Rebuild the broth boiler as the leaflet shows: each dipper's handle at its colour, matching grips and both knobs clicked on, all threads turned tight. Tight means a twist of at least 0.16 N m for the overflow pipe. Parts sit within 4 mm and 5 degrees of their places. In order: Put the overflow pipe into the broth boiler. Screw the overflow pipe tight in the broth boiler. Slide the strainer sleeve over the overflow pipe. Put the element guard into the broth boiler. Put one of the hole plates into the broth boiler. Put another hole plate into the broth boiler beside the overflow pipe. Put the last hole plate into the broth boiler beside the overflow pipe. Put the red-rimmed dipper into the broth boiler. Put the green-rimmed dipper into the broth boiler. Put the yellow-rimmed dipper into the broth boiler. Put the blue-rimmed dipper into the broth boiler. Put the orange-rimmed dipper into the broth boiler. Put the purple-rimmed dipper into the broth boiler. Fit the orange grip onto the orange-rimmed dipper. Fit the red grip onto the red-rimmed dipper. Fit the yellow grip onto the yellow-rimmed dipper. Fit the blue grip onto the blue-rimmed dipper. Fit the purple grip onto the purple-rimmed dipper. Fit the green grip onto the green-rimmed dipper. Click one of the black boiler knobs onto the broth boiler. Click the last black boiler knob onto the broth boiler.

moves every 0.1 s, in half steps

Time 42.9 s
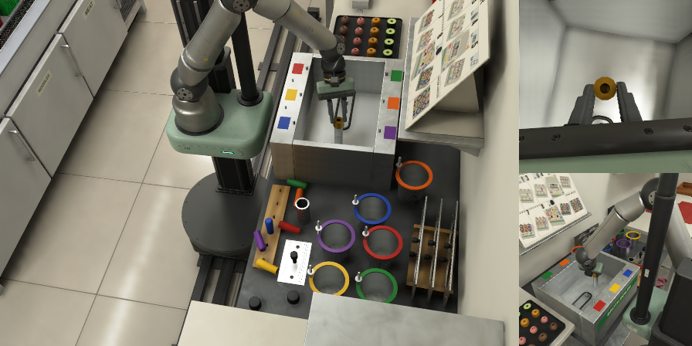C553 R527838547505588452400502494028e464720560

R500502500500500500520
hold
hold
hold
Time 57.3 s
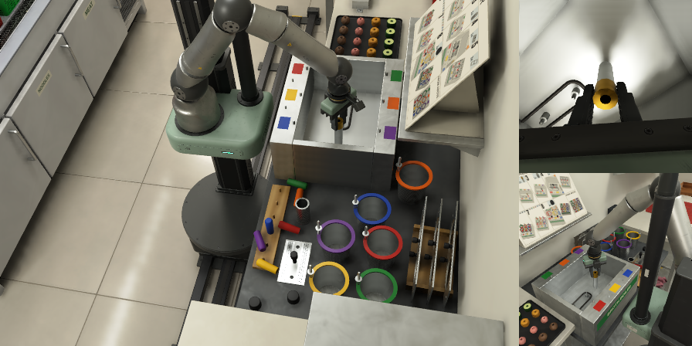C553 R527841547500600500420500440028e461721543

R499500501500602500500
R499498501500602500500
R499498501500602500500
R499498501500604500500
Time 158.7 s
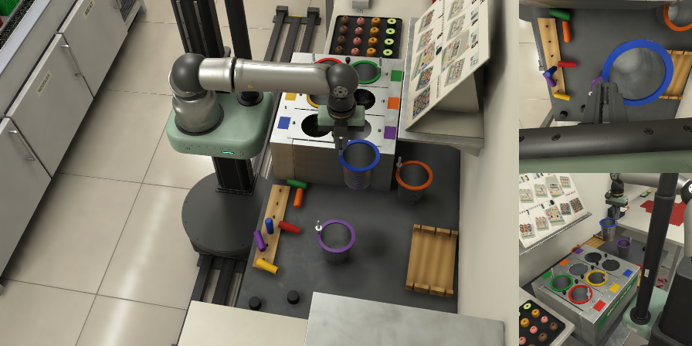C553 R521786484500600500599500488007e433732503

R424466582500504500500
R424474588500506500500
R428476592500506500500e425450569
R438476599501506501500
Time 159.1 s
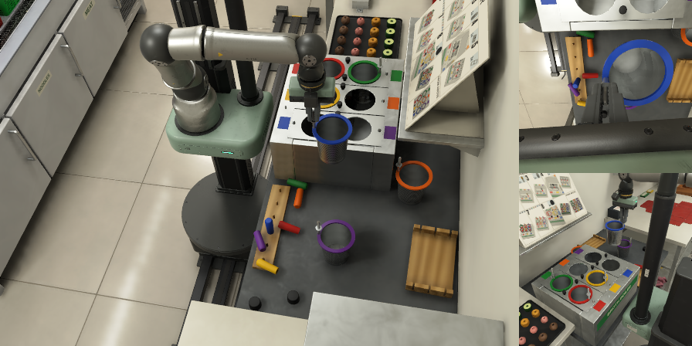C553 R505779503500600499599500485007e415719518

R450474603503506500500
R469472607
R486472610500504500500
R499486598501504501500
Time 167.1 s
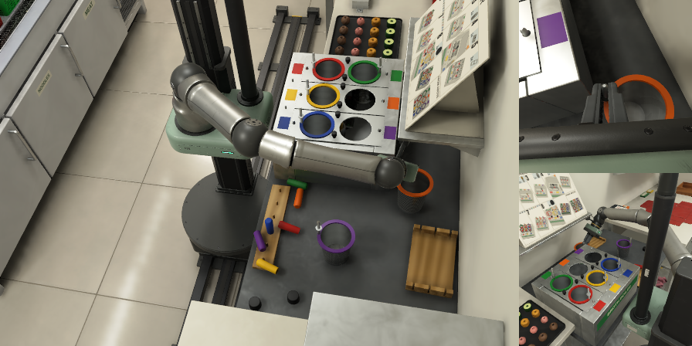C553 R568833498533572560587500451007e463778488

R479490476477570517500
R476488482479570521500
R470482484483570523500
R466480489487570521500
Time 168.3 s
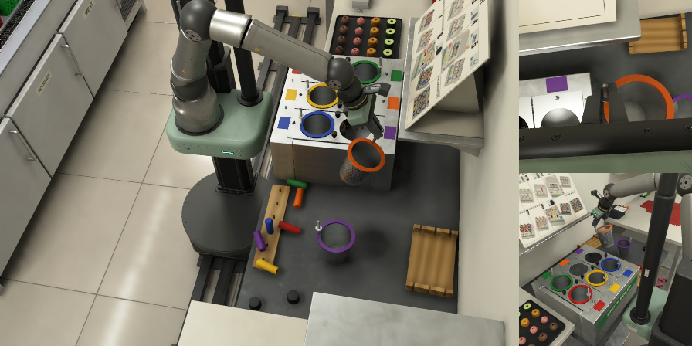C553 R550792497547587486470500405007e441715534

R494404542492560483500
R501422555489558483500
R506444568487556484500
R510464578487554487500
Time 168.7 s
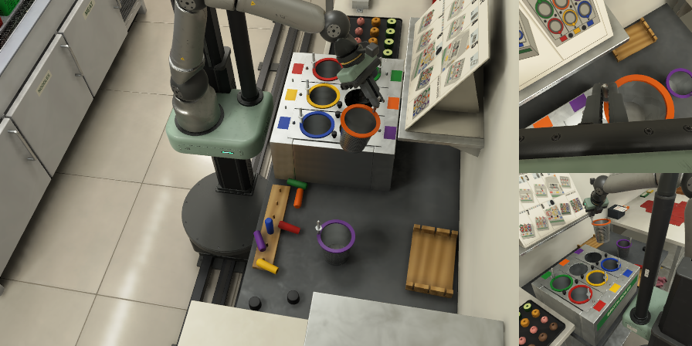C553 R550775509545579458432500427007e437709553

R511478582486554489500
R514486585486554489500
R516494586487552490500
R514498588489548494500
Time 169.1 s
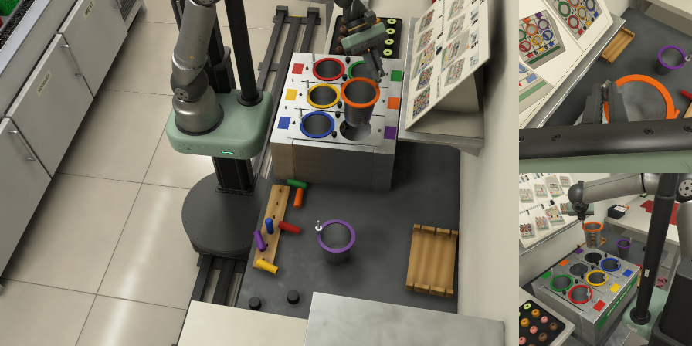C553 R552771527529571436409500459007e447711559

R513502589492544497500
R513508589494542497500
R510514581496536499500
R507522569497530500500e568542517
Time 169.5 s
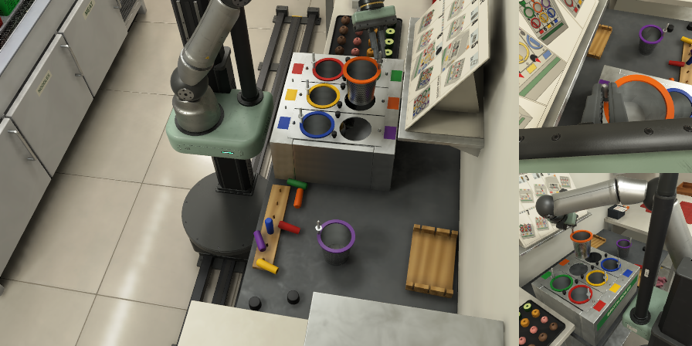C553 R555773547509567426401500489007e464720565

R504524552499522501500e555538507
R506522531499514501500e538528501
R501514518500508500500e521516499
Re508508497
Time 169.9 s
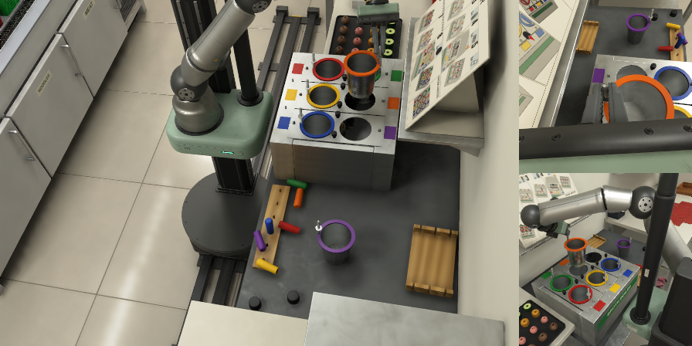C553 R556777555499566425400500501007e473726565

R500502500
hold
hold
R499524499500498503500
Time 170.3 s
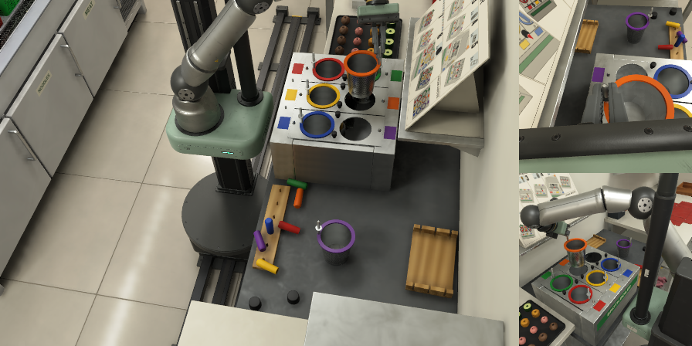C553 R556778555499567425400500501007e474726565

R499546499500496503500
R501548499
R500538500500498500500
R500536500
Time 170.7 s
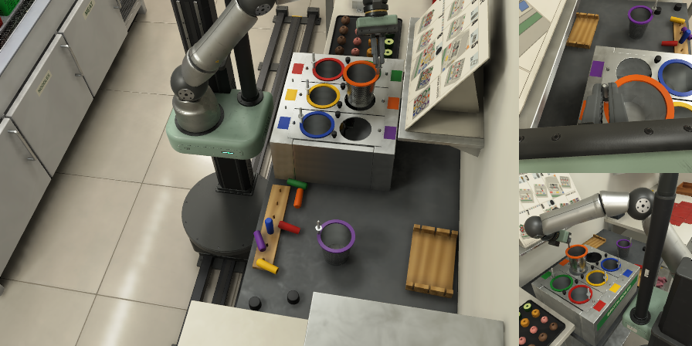C553 R556788555500566425400499499007e475727565

R500538500
R500552500
R500564503
R500570503
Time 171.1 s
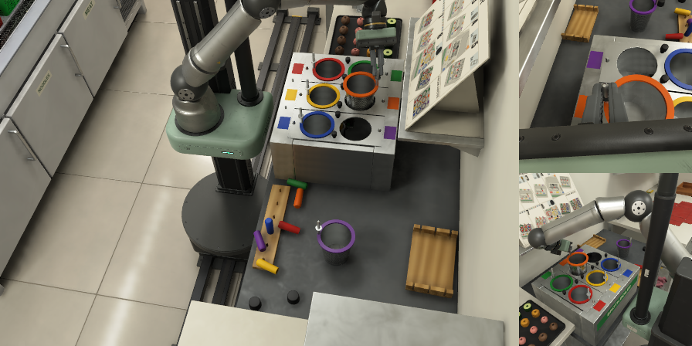C553 R556800555500566425400500499007e478730564

R500568500
R499558499
R500544500
R499534501
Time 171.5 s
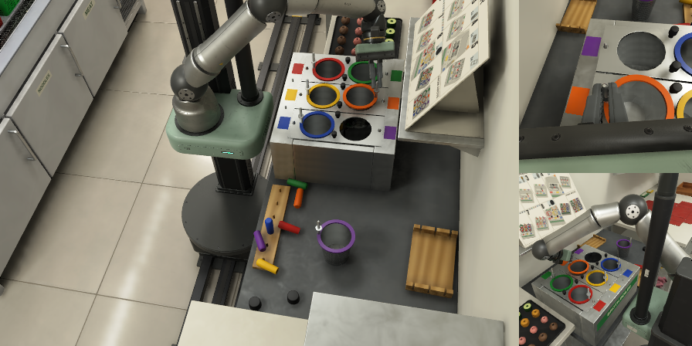C553 R556812555500566425400500499007e482733565

R500526500
R500514500
hold
hold
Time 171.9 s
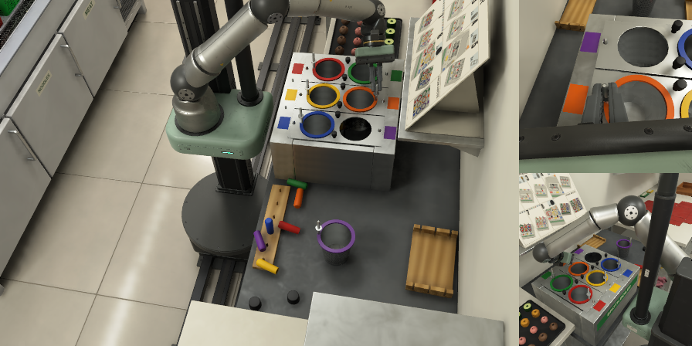C553 R556814555500566425400500499007e483735565

R500504500501500501533
hold
R500500500500500500500
hold
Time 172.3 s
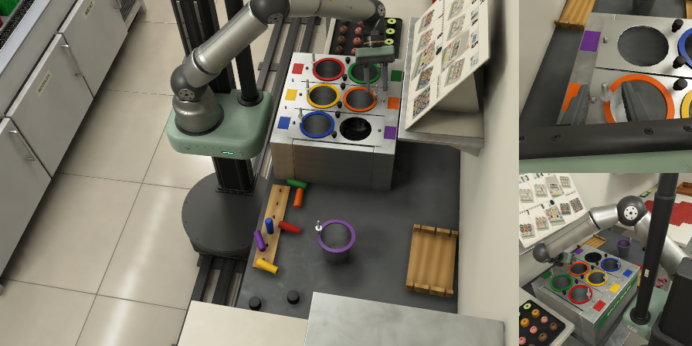C553 R556815555500567425400499499040e483735564

R500482500
R500454500
R493440482
R482452448
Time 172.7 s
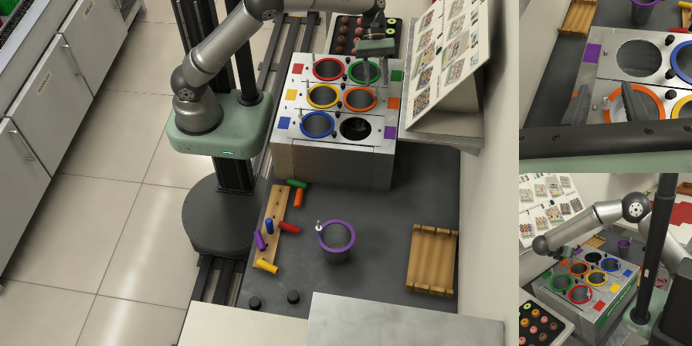C553 R555805552500567425400499499040e479731564

R470476414e458466458
R462500394
R458516384504500499500
R453520383513502499500
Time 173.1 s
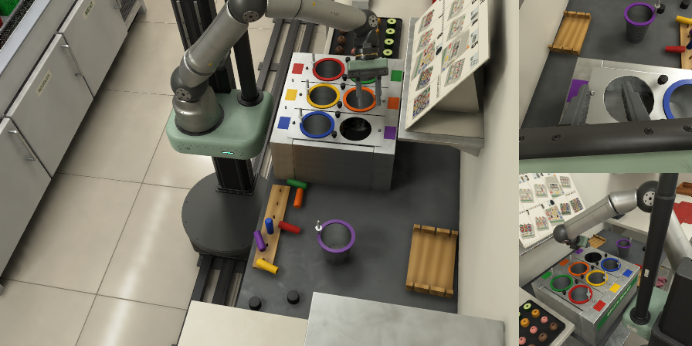C553 R546806528501568427400500499040e470724555

R452522387523504497500
R452524390534508494500
R449524392541510493500
R446524395545510494500
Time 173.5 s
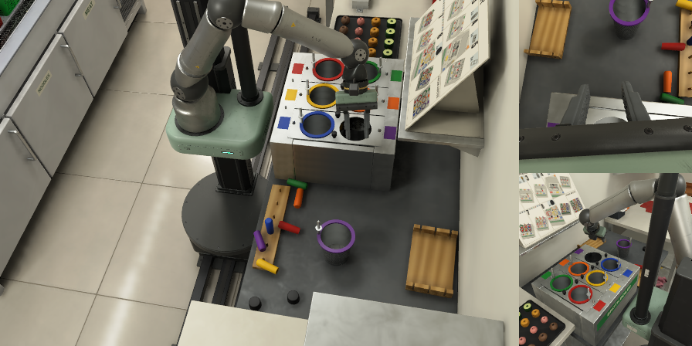C553 R535811504500585447400503506040e457719543

R445524397548512494500
R445522397548512494500
R441520398547512496500e458520412
R439520400545512497500
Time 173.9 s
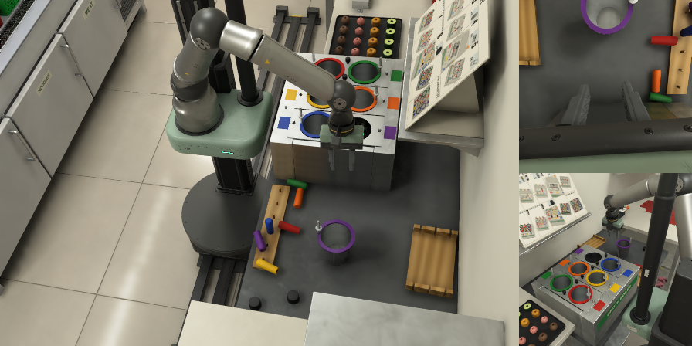C553 R523816482500598481401503516040e447720527

R438520398538510499500
R439518400528506500500
R443518407518504501500
R451520417508502500500
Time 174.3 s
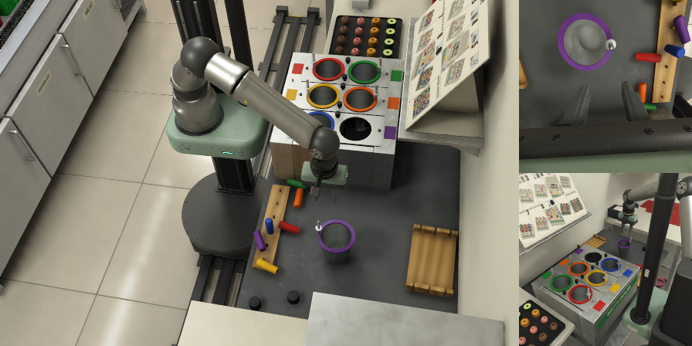C553 R510820461500600500402500521040e441728511

R465522436
R479526459
R492524480
hold
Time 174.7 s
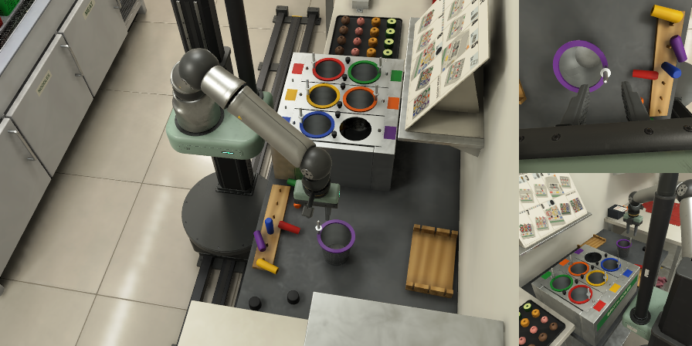C553 R506825453500600500402500521040e439732505

R500502500
hold
R500500500
R500512500
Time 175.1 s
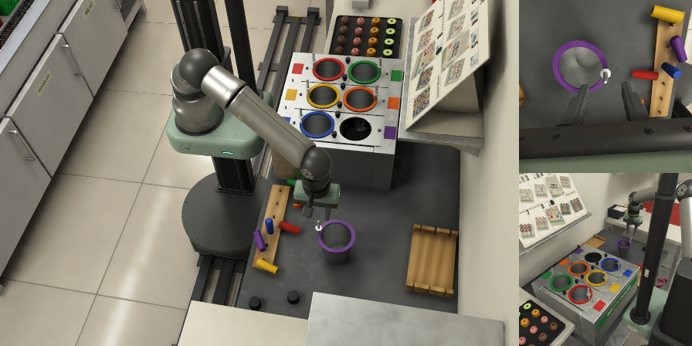C553 R506825453500600500402500521040e439732505

R500536500
R503550500
R501550501
R500540500
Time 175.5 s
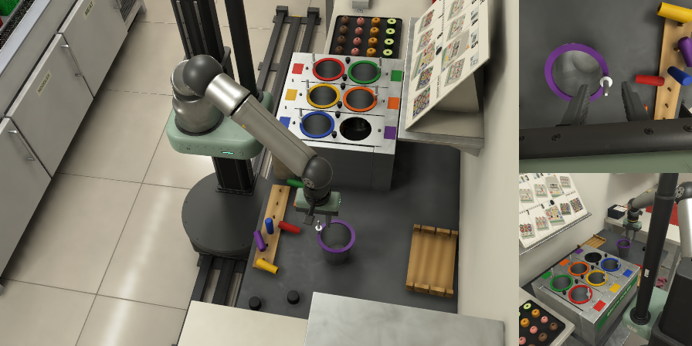C553 R506835453500600500402500521040e441735503

R499532499
R500522500
hold
hold
hold
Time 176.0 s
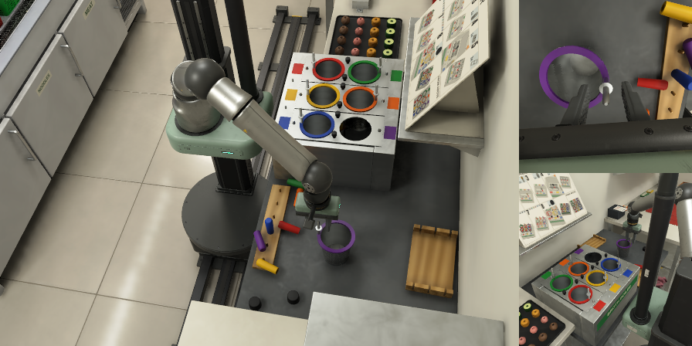C553 R506839453500600500402500521040e442737501

hold
R500500500500502500460
hold
R500500500500500500500
hold
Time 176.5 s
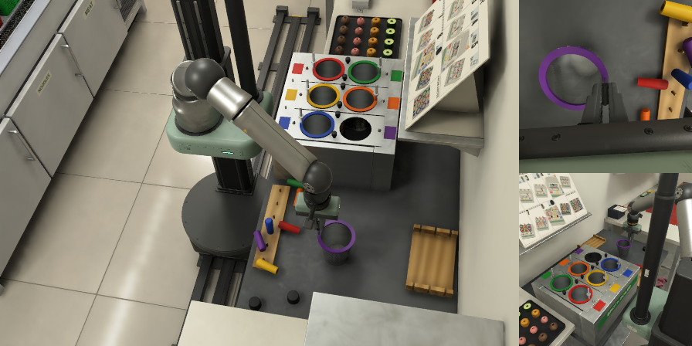C553 R506839453500600500402500522007e442737501

R500494500
R500470500e490492504
R500442500e486482511
R499422499
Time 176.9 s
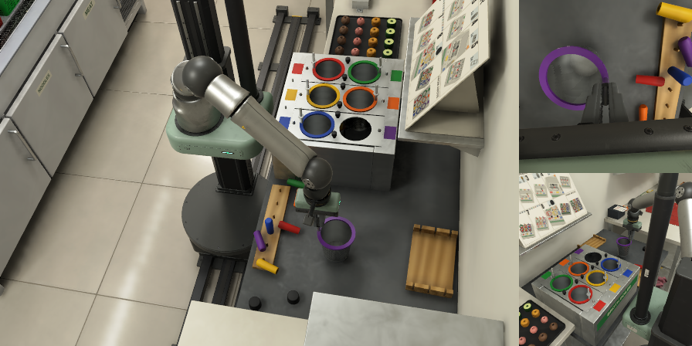C553 R506832453500600500402500522007e440735503

R501412501
R501410501500496500500
R500410500500488500500
R501406501500470500500
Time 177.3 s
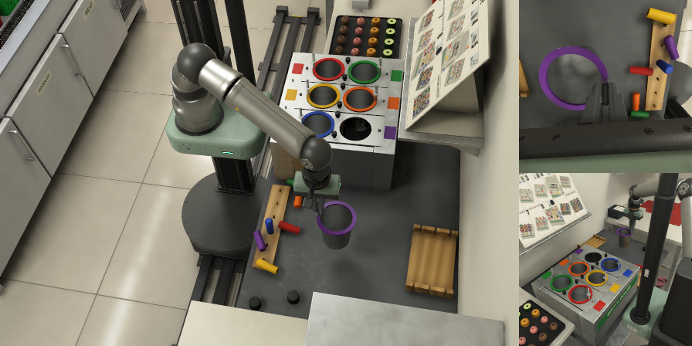C553 R506813453500600500402500517007e438730508

R501400504500450500500
R504398510500436500500
R510402518500430500500
R517412528500428500500e494492508
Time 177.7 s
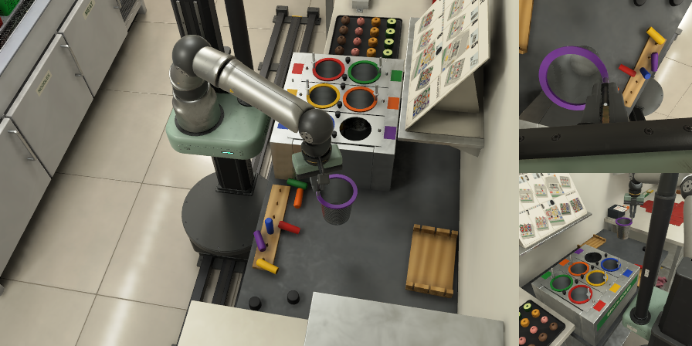C553 R507791456500600500404500472007e436726511

R523424540500428500500e497492508
R530438550500428500500e503492511
R535450558500428500500e508492514
R537466562500428500500e508494514
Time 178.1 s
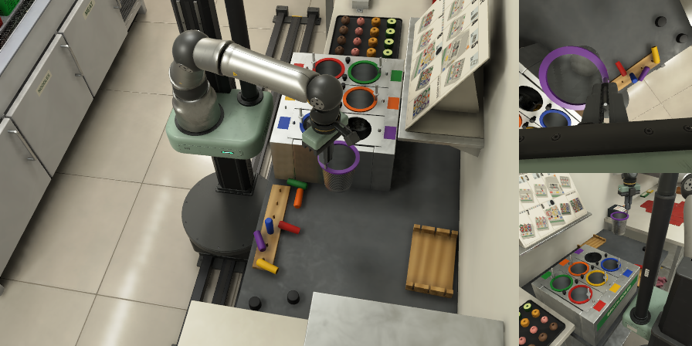C553 R513777466499600500433499426007e437725514

R540478565501428499500e508496511
R541488566501428499500e511498508
R541494566500428500500e511500506
R540496568500430500500e514504503
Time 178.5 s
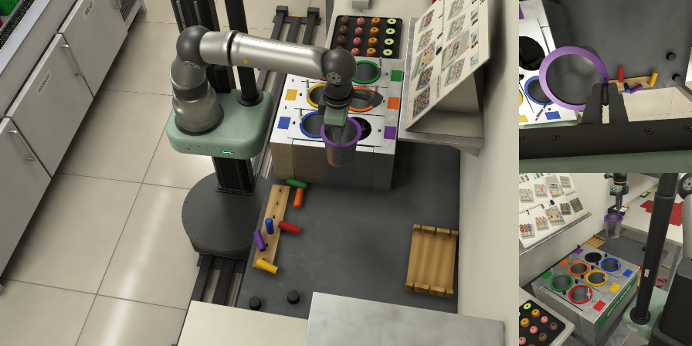C553 R522773480499600500482500402007e439724516

R541498569501430499500
R541498569501428499500
R541498569501428499500
R544498572500428500500
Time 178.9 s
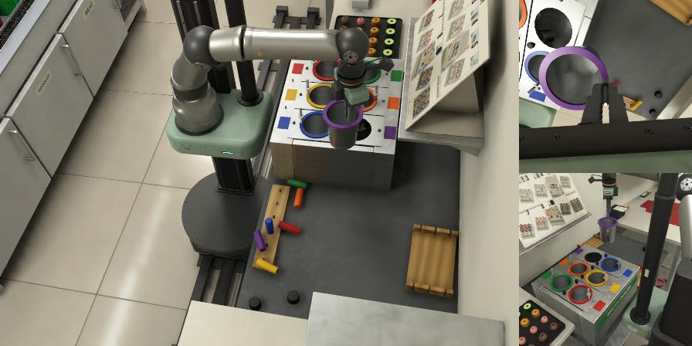C553 R531773496500600500536500407007e443725516

R545500574500428500500
R547500578503428500500
R547498581503430500500
R547498578500436500500
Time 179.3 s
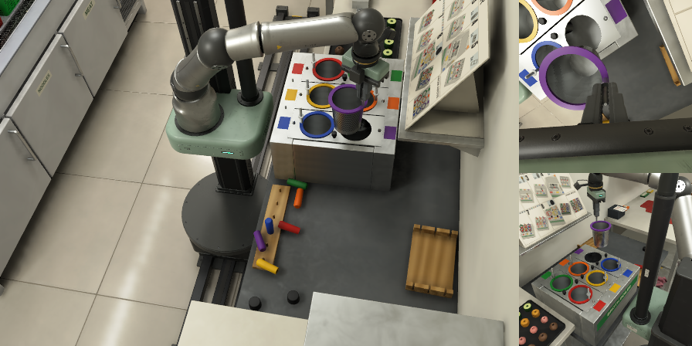C553 R541773513500600501579501439007e452728517

R542502571500444500500e545520509
R534516559501454499500e535520501
R525528542501464499500e525518497
R514530523500474500500
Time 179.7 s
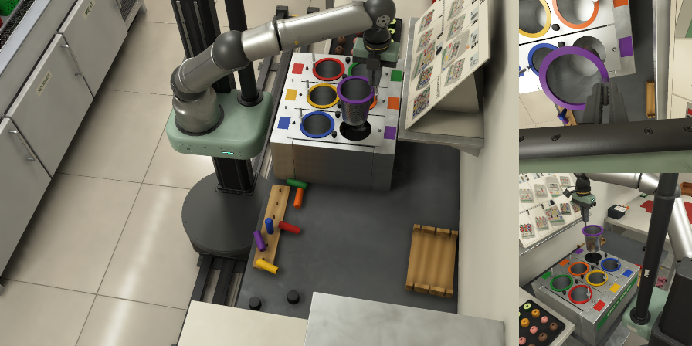C553 R549776526500600500596500471007e460732518

R504526507500484500500
R499514501
hold
hold
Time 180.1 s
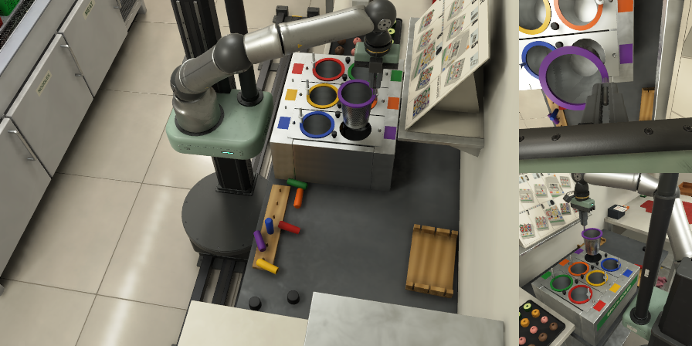C553 R550780527500600500598500478007e460733517

hold
R500524500
R501546499500500503500
R500548497
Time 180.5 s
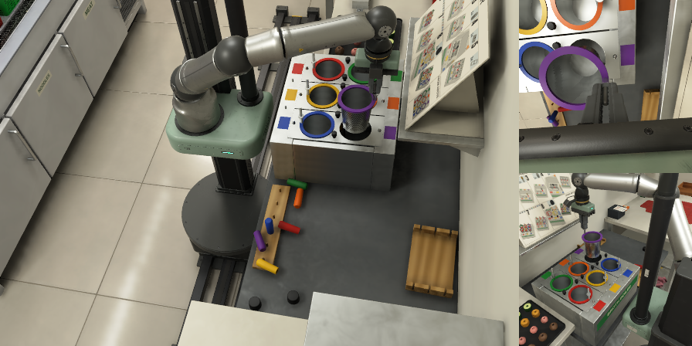C553 R550786526499600500598501478007e460734516

R500540500
R500536500
R500540500
R499550501
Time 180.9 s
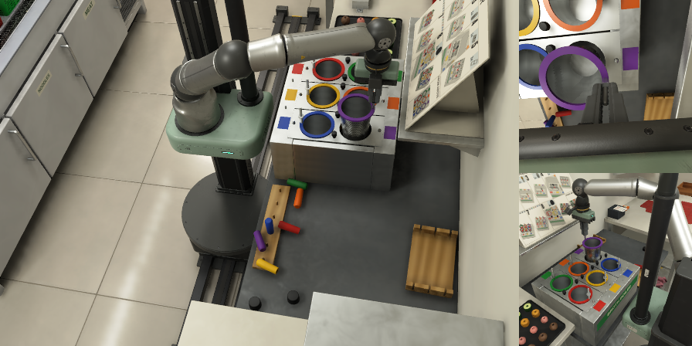C553 R550795526499600500598501478007e461736514

R500562500e503518480
R500568500e504520479
R500566500e506520483
R500556500
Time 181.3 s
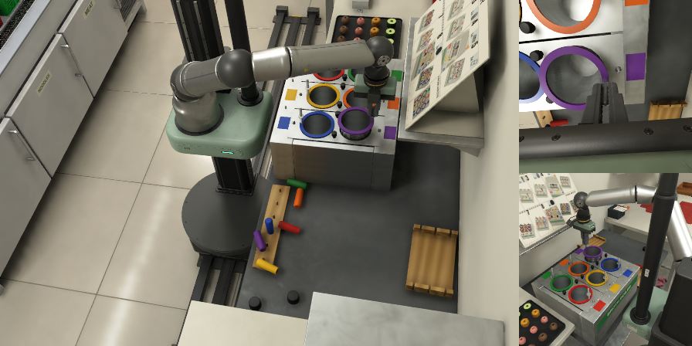C553 R550810527499600500598501478007e462740510

R500546500
R499532501
R499524501
R499514499
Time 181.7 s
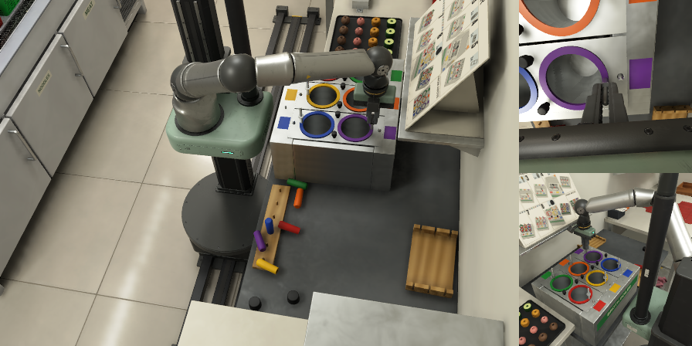C553 R550817527499600500598501478007e463742509

hold
hold
R500504500500500500533
hold
hold
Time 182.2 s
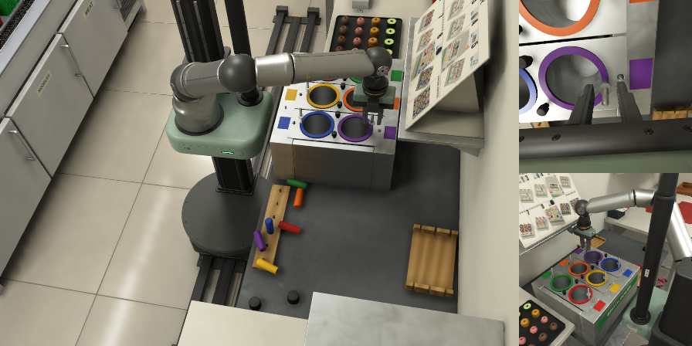C553 R550817527500600500598500478040e463742509

hold
R500482500
R500454500
R489438494
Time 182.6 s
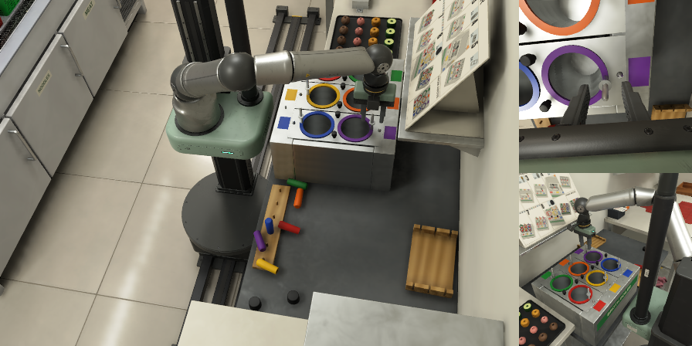C553 R550812527500600500598501478040e462741510

R470440482
R446472472504500499500e442478482
R425520462514500497500e421494455
R412552455523500497500e408508439
